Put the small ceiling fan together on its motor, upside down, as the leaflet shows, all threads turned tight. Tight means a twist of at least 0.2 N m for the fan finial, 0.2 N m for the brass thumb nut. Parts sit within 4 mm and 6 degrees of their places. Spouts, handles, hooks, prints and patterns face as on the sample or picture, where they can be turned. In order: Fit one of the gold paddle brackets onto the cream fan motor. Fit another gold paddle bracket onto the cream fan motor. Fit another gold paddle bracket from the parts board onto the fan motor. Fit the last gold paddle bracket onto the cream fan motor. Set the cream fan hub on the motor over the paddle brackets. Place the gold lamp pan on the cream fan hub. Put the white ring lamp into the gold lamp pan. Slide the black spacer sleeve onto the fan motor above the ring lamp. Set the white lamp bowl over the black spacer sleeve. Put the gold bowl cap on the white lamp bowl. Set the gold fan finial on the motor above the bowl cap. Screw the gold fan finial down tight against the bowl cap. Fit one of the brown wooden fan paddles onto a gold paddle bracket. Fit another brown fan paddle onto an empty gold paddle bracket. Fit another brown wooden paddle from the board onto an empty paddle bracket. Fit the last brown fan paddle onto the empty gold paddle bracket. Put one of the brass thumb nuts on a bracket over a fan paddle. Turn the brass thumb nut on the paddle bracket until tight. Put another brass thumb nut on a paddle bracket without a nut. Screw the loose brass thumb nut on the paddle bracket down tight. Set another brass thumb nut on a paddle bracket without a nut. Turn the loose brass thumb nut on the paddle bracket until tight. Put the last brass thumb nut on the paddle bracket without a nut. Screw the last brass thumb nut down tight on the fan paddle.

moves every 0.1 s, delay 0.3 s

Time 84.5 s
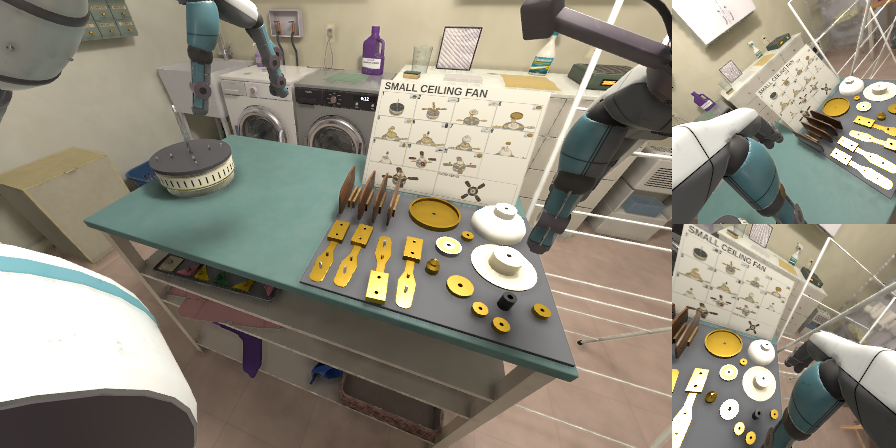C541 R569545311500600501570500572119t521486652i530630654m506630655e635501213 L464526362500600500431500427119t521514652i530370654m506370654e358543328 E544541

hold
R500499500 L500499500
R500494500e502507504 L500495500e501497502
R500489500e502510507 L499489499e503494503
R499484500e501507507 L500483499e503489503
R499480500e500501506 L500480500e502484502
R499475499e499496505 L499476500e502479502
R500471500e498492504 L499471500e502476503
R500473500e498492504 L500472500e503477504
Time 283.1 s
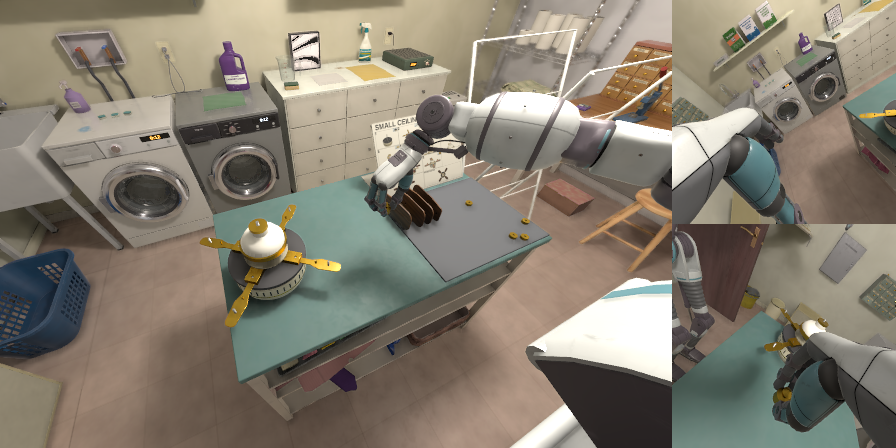C546 R535618382499600500410499457016t521538653i535574655m509576654e640552325 L352531265500600500543500410119t521514652i530370654m506370654e347547153 E475546

R432485484499488500500e447505535
R431486485500488501500e443504534
R431487484500487501500e440503531
R432489484500486501500e435503529
R432487484500485501500e432501525
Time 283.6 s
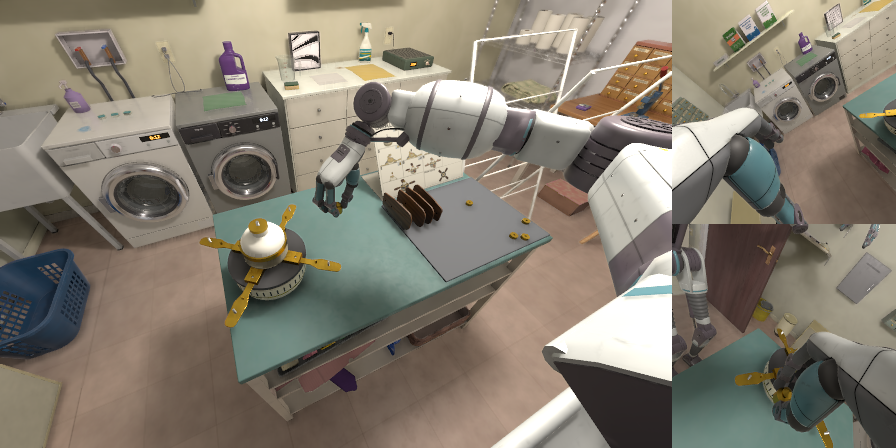C546 R500610373499600499420499439016t521538653i535574655m509576654e617556343 L353531265500600500543500410119t521514652i530370654m506370654e347547153 E475546

R435489485500485501500t503511497i498492497e431501521
R444493487500485500500e436501516
R457497490500485500500e446501511
R473502493500489500500e464501506
R487507497500494501500
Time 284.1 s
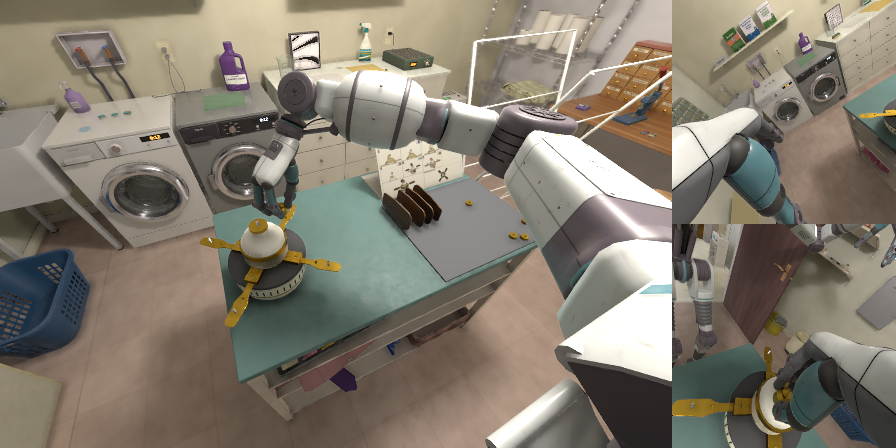C546 R465604366498600498438498422016t521538653i535574655m509576654e584557357 L352531265500600500543500410119t521514652i530370654m506370654e347547153 E475546

R497510499500497501500
R501510500
R501507500
hold
hold
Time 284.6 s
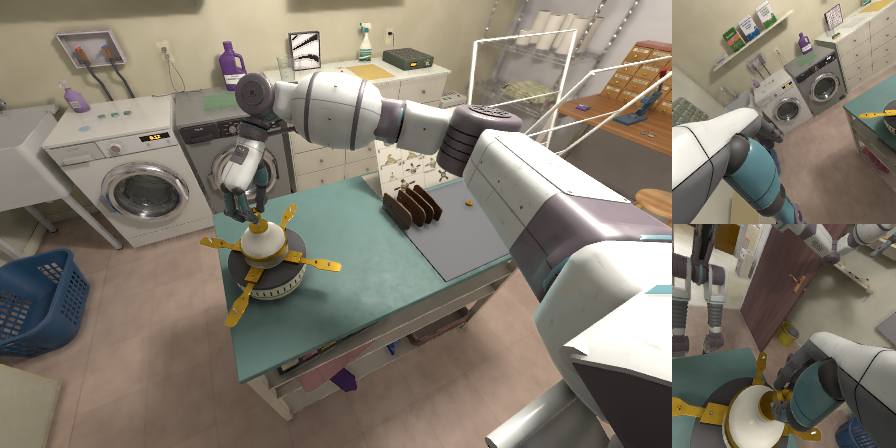C546 R452606363499600498452497412016t522538653i534573655m509575654e567558360 L352531265500600500543500410119t521514652i530370654m506370654e347547153 E475546

hold
hold
hold
hold
R500500501
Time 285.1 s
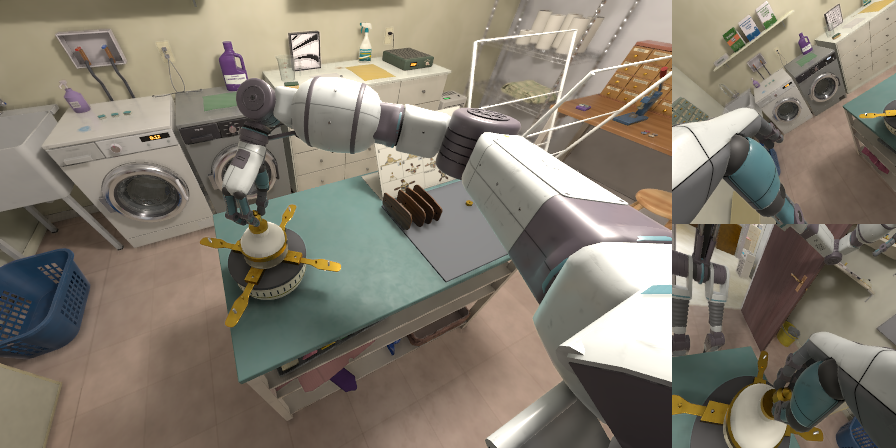C546 R452608363498600498452497412016t522538653i534573655m509575654e567559360 L352531265500600500543500410119t521514652i530370654m506370654e347547153 E475546

hold
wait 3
R500502500
R500505500
R500506500
R499505500
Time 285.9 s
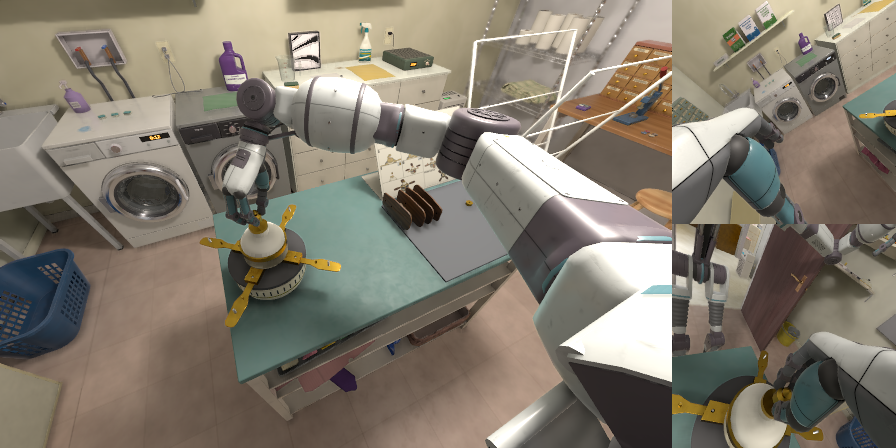C546 R452608363498600498452497412016t522538653i534573655m509575654e567559360 L352531265500600500543500410119t521514652i530370654m506370654e347547153 E475546

R499505500
R500504500
hold
R500500500
hold
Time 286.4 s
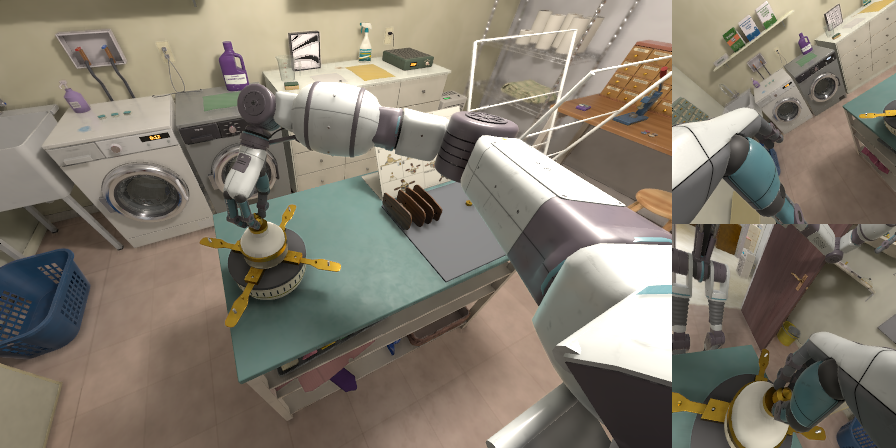C546 R452611363499600498452497412016t522538653i534574655m509575654e567561360 L352531265500600500543500410119t521514652i530370654m506370654e347547153 E475546

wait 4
R500500500501505500500
R500500500501511500500t503518495i497489496m499493497
R500500500501521499500t503524492i497486495m499490496
R500500500502531499500t503525492
R500500500502539499500e537492494
R500500500501543500500i497485495
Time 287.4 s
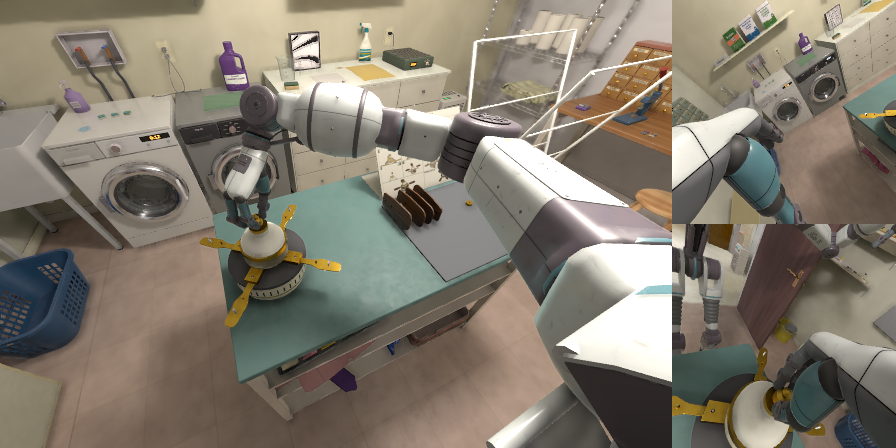C546 R452611363499600499446498416016t522538653i534573655m509575654e569561359 L352531265500600500543500410119t521514652i530370654m506370654e347547153 E475546

R500500500501543501500
R500500500501541501500e529488494
R500500500501539501500
R500500500500538501500e514498496
R500500501500538500500
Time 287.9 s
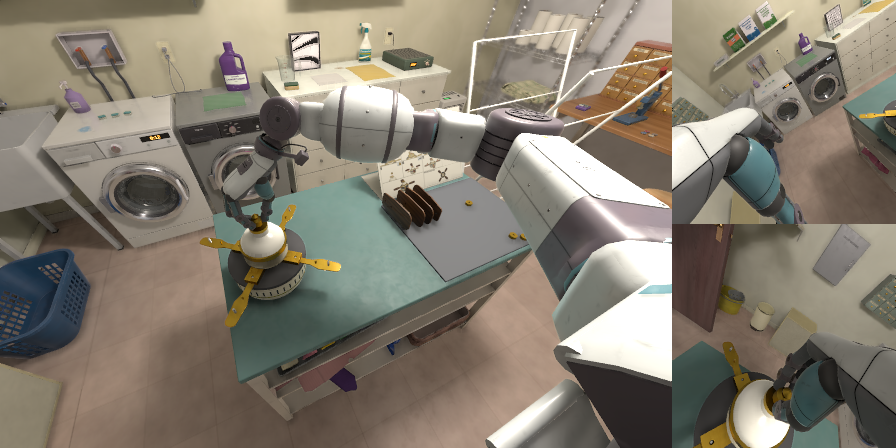C546 R452611363500600501406501466014t522539653i535573655m509574653e585558357 L352531265500600500543500410119t521514652i530370654m506370654e346547153 E475546

R500500501500538500500
R500500500501540500500
R500500500501542500500
R500500500501545499500
R500500501500549499500e462509509
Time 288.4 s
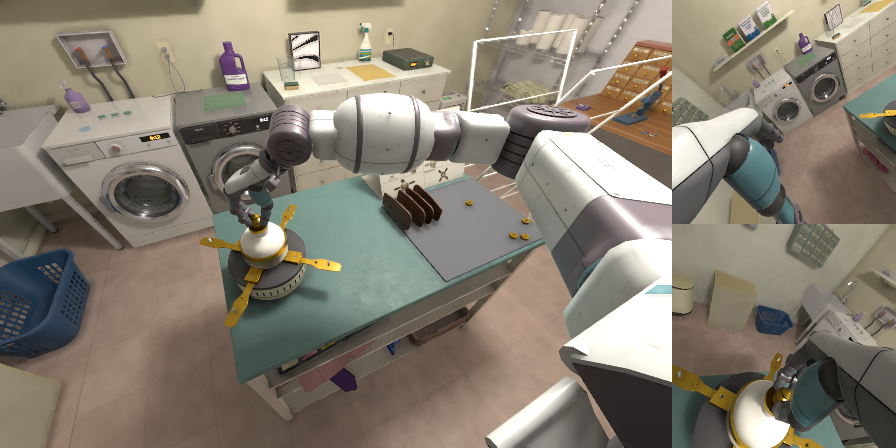C546 R452610363500600500405500532014t521539653i535573655m509574654e591556355 L352531265500600500543500410119t521514652i530370654m506370654e347547153 E475546

R499500501500553499500
R499500500501554499500e444510508
R500500500501554498500e440508506
R500500500500553498500e439487508
R500500500499551498500e443469509
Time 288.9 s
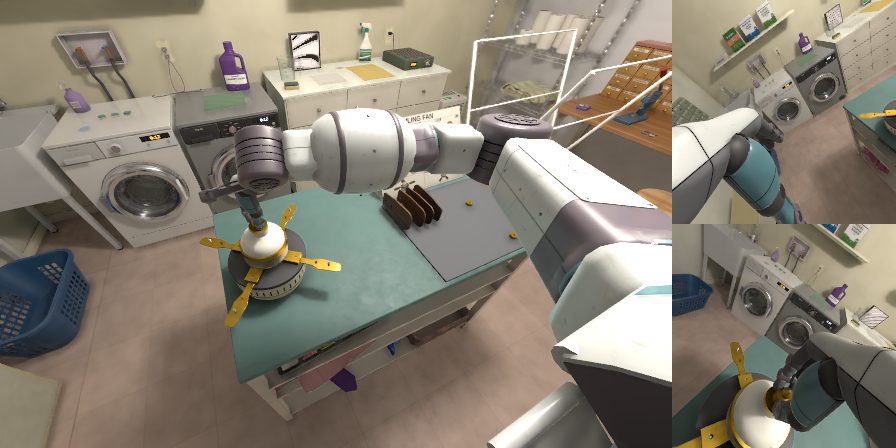C546 R452610363499600500458499591014t521538653i535573655m508574654e578561358 L353531265500600500543500410119t521514652i530370654m506370654e347547153 E475546

R499500500500547498500e449450507
R500500500500543498500e454443504
R500500500499540498500t506525491e460446500
R500500500498536498500e467460498
R500499500499526499500e477471497
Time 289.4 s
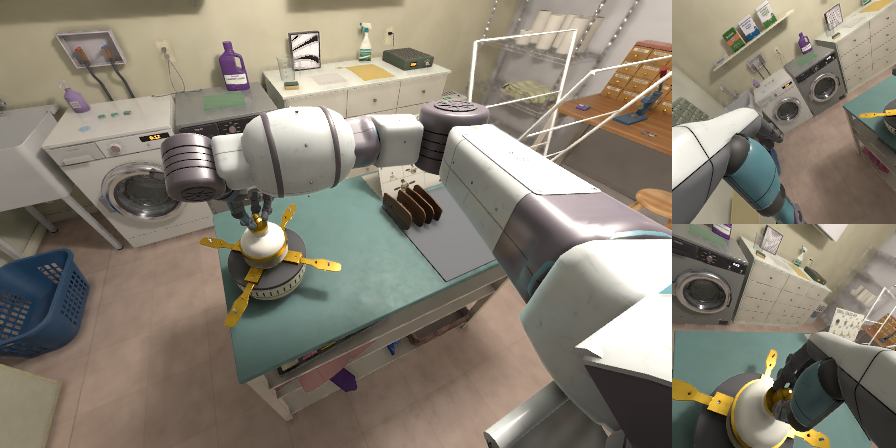C546 R452610363498600501537500593014t521538653i534572655m508574654e551553361 L353531265500600500543500410119t521514652i530370654m506370654e347546153 E475546

R500500500499516499500e486479498
R500499500499508500500
hold
hold
Rt505524493
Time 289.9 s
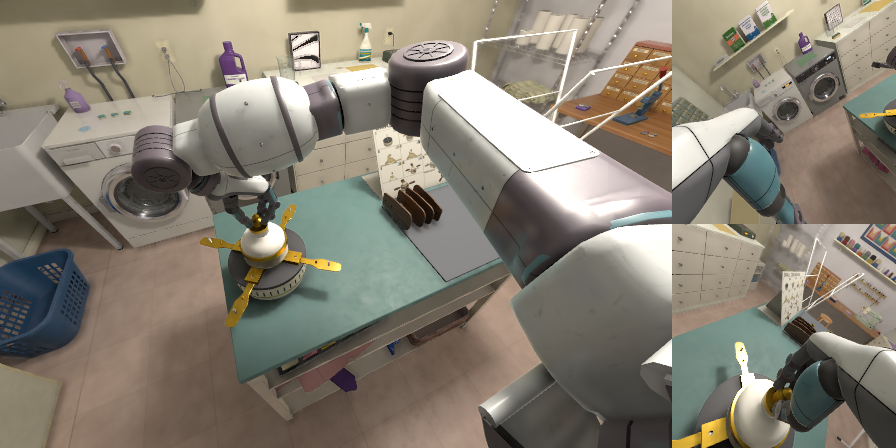C546 R452611363500600501583499555014t521539653i535572655m508574654e537534361 L352531265500600500543500410119t521514652i530370654m506370654e347547153 E475546

R500500500t502512497i498493498m500496498e499493499
R499500500499499500500t500500499i500501500m500499500e498489499
R499500499499498500500t500499500m500501500e499490499
R499500499499496500500m500501500
R499499500500492500500i500500499m500501500
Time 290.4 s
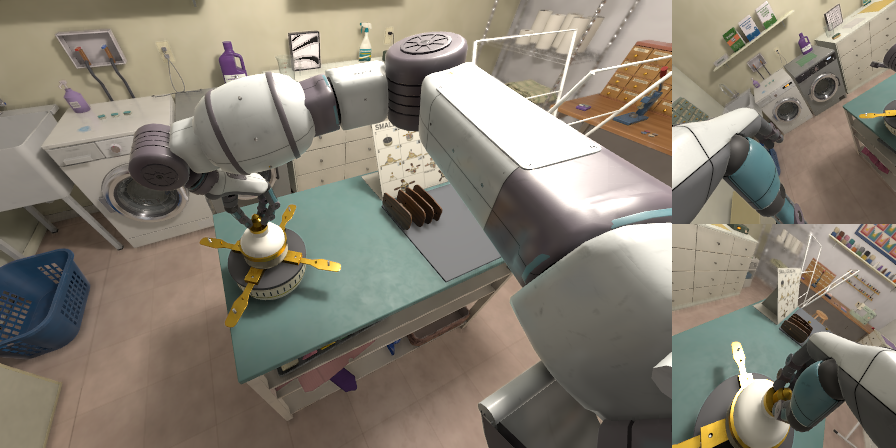C546 R452611363500600501585500553015t521538653i534573655m508574654e536533361 L352531265500600500543500410119t521514652i530370654m506370654e347547153 E475546

R500500500500487500500t500499500i500500499m500501500
R500499500500477500500t500495500i499505500m500505500
R500498499500466500500t500493500i500509500m500507500e523485501
R500498499500454500500t500496500i499509500m501508500
R502498500500447501500t501500500i499504500m501504500e547482501
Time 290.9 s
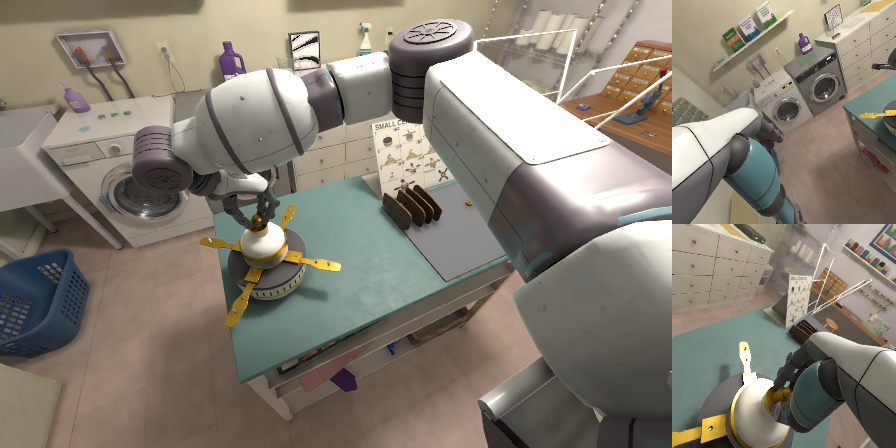C546 R452611363500600500576500565020t521536653i535576655m508577654e537529360 L352531265500600500543500410119t521514652i530370654m506370654e347547153 E475546

R503500500499443501500t500502500i499500500m501500500
R503499500499442501500e562490497
R502499501500442501500t500501500
R501499500500443501500e562497492
R501501500499448501500e553500492
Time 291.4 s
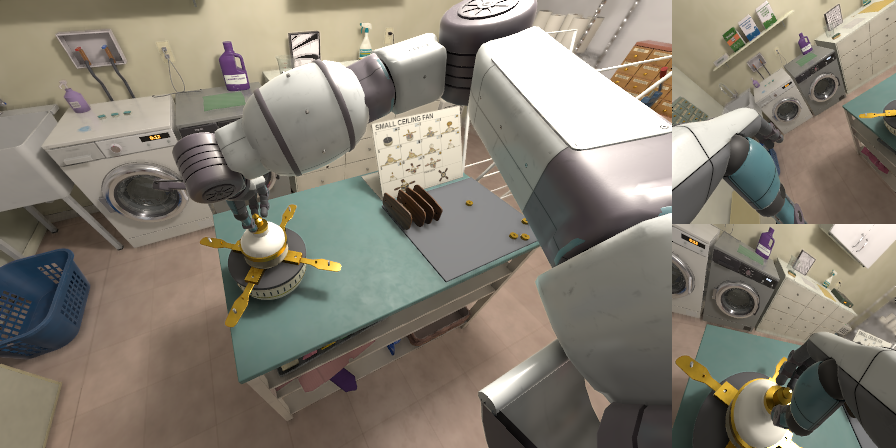C546 R452610362501600500501500600031t521532653i534583655m509584654e555522361 L352531265500600500543500410119t521514652i530370654m506370654e347547153 E475546

R500499501499454502500e541496491
R501501501498459502500
R500499502499465502500
R501501501499470501500e510492496
R500500501499473501500
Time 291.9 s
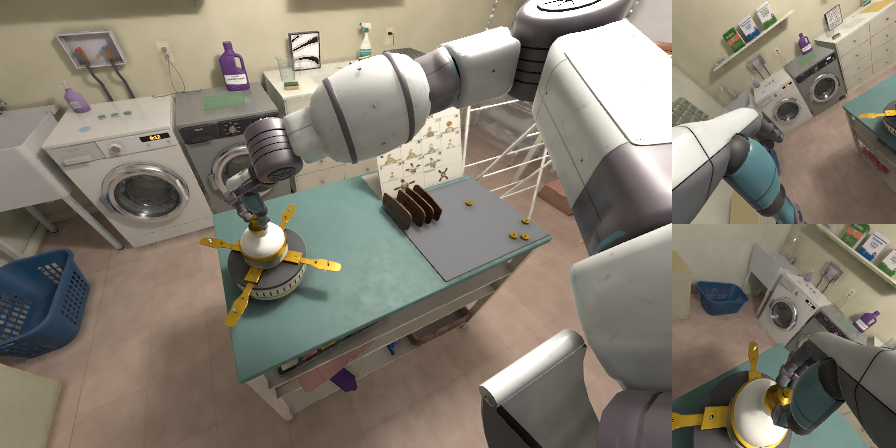C546 R452610362501600502422500562030t521533653i534583655m509583654e580520358 L352531265500600500543500410119t521514652i530370654m506370654e346547153 E475546

R500499501499474500500
R499500502499474500500
R499500502499474500500e502524504
R499500501498474500500e506541505
R500501500498474501500e504549505
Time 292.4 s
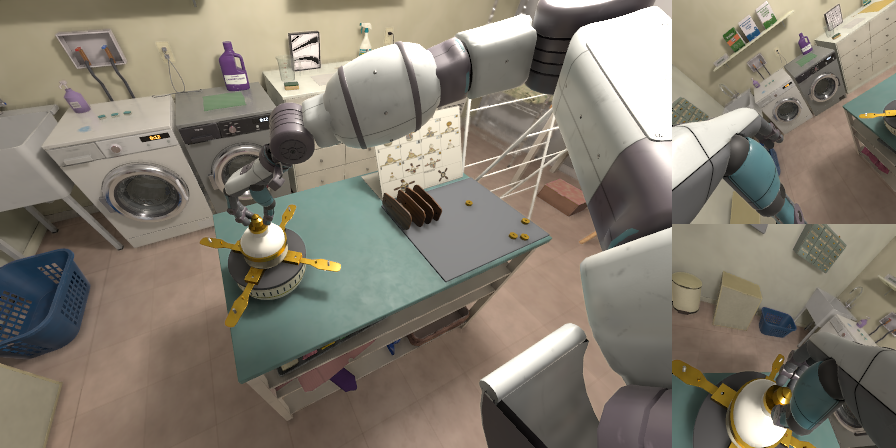C546 R452610363500600502401500515030t521533653i534583655m509583654e585516356 L352531265500600500543500410119t521514652i530370654m506370654e347547153 E475546

R500499501499471501500e496543505
R501501501500465500500
R499501501500461500500
R498500501500456499500e465518507
R498501500500451499500
